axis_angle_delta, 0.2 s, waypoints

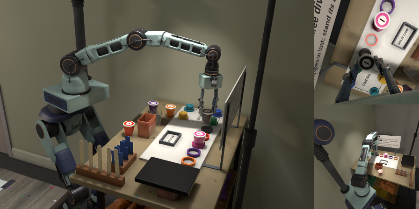R 635 309 126, -1 -1 -100, -55 -84 1, 54. Base. Camera 1317 -922 775, -57 71 -41, 77 64 2

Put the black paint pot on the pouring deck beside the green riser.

position: 0.8 0.2 -1.7; rotation: 0.34 -0.94 0.03 0.6; gripper: 4.7
base: 0.0 0.0 0.0
